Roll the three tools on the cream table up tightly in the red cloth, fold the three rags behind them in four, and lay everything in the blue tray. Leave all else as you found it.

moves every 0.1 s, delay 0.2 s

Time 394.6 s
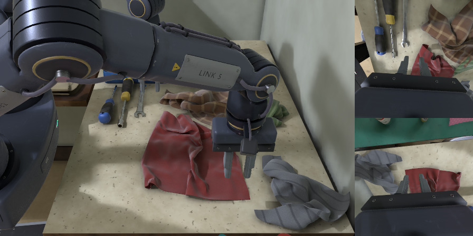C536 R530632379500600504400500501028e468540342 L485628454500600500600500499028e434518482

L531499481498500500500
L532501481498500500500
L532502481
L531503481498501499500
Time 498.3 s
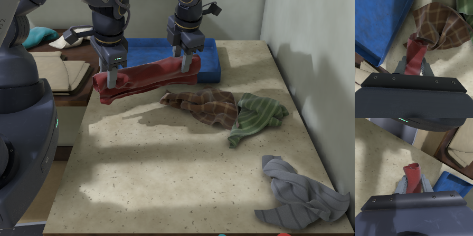C536 R455620456487597521453475585035e447519382 L503620474489597522546525415037e445530492

R501501532501511499505 L501502514500511501500
R502503531501511499500 L501503513500510501500
R503504531500511499500 L501504514500510501500
R504504530500510499500 L501505514500509501500
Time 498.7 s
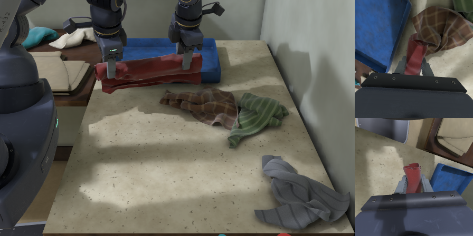C536 R455621469491597524467475591035e445521393 L505621480493597524532525409037e444530495

R505504530501510499500e498512525 L501505514500509501505
R505505530501510498500e498513524 L501506514500510501500
R505505530500510498500e496513525 L500506514500510501500
R505505530500510499500e494515527 L500506515501509501500
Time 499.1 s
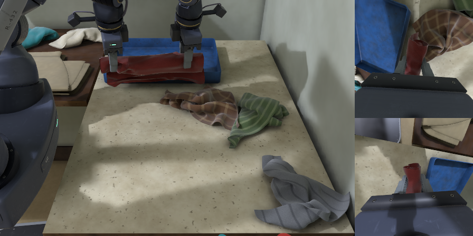C536 R456624483494597525481475595035e443525404 L507624486496597524518524405037e444531498

R505505529501509499500 L500506515501509501500
R504507528501508499500 L500508515500508501500
R504509525500506499500 L499510516500505500500
R503512523500504499500 L498512518500503500500
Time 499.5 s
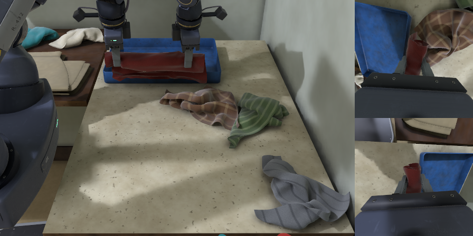C536 R457626495497597525492475596035e441532414 L508627492499597525507525403037e443533500

R502514519 L498514518
R502515519 L498515519
R502514518 L498515519501500501500
R502512517 L497513519
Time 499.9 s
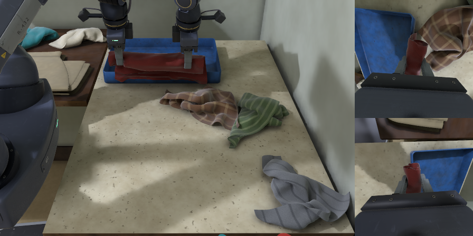C536 R457631503498597525495475597035e440540422 L508632499500597524504524403037e444535504

R502509516 L497510518
R502507515 L497507517
R502504514 L498505515
R502502511 L498503513
